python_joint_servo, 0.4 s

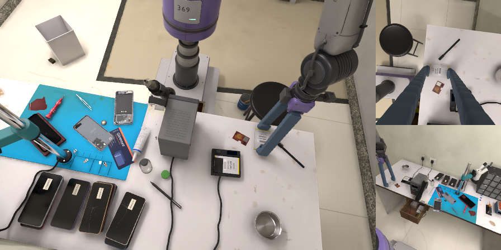R joints -34 54 99 -1 27 125, 638 405 22, 2 0 -100, 100 -1 2, 83. Torso joints 237. Camera 1032 126 815, -44 -3 -90, -17 98 5
arm.servo_j([-0.593, 0.934, 1.726, -0.018, 0.467, 2.190])
arm.gripper.move(0.083)
torso.move(0.237)

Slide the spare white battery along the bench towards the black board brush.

arm.servo_j([-0.635, 0.899, 1.843, -0.007, 0.395, 2.206])
